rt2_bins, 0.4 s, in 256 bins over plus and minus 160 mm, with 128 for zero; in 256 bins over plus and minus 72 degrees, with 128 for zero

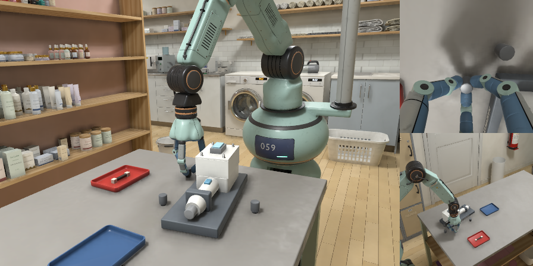R 430 -141 826, 1 -1 -100, 31 95 0, 14, tips 0 -15 146, 13 7 146, -14 8 146. Base. Camera 1120 284 1145, -84 -47 -26, -48 88 -3

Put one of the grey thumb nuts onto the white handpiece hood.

0 128 134 168 128 128 161 255 128 128 128 128 128 128 128 128 128 128 128 128
